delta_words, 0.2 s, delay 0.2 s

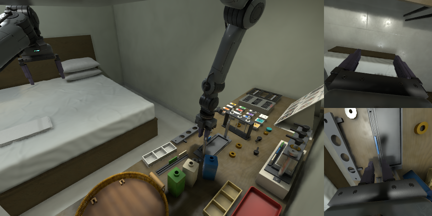R 213 546 628, 0 100 0, 65 0 -76, 24. L -462 206 594, 0 100 0, -77 0 -64, 94. Base. Camera 1423, -1 51 86, 100 1 0

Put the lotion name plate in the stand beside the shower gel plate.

R left 72 up 1 near 47 tipnear 1 cw 2 L right 0 B500500500
